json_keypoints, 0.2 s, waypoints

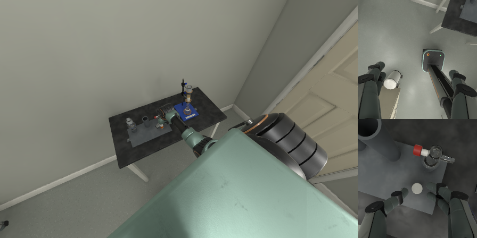R 585 -268 57, 34 5 -94, 14 -99 0, 36, tips 0 -27 146, 12 27 147, -12 27 147. L 314 327 484, 0 0 -100, 0 -100 0, 126, tips 0 75 145, 12 -74 147, -12 -74 147. Base. Camera 110 -46 799, 47 -38 -80, -63 -78 0
{"right": {"points": [544.5, -274.1, 170.0, 580.8, -240.0, 57.3, 588.9, -295.9, 57.1], "thumb": [0.0, -27.0, 145.6], "index": [11.5, 26.5, 146.7], "middle": [-11.5, 26.6, 146.9]}, "left": {"points": [314.1, 326.8, 604.1, 313.9, 253.6, 484.2, 313.9, 399.7, 484.1], "thumb": [0.0, 75.2, 145.4], "index": [11.5, -74.1, 146.5], "middle": [-11.5, -74.1, 146.5]}, "base": [0.0, 0.0, 0.000]}

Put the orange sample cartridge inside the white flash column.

{"right": {"points": [548.5, -273.8, 156.7, 586.5, -251.6, 43.9, 591.4, -283.3, 43.9], "thumb": [0.0, -17.6, 144.7], "index": [11.5, 18.7, 145.6], "middle": [-11.5, 17.1, 145.9]}, "left": {"points": [314.0, 326.6, 604.2, 313.8, 253.5, 484.2, 313.9, 399.6, 484.1]}}
